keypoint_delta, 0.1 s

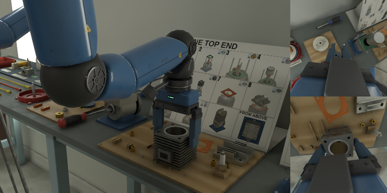R 75 348 737, -1 100 0, 78 0 -63, 94. L -199 225 1155, 65 74 15, 23 0 -97, 24. Base. Camera 415, 0 31 95, 100 0 0

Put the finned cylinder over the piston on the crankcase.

R499500499531501475469500525 B500500500
